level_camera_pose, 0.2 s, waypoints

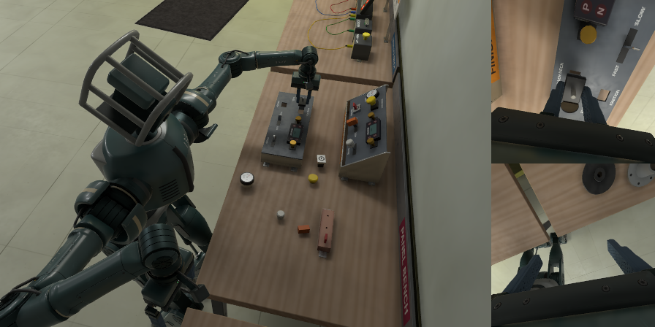R -144 783 337, 1 100 -1, -40 0 -92, 110. L 244 991 1278, -1 100 0, -97 -1 23, 30. Base. Camera 1107, 0 73 68, 100 0 0
R464696334501600499460500408110 L561748570499600500403499523030 B500500500

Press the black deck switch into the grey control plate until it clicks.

L561750570500600501403500523000
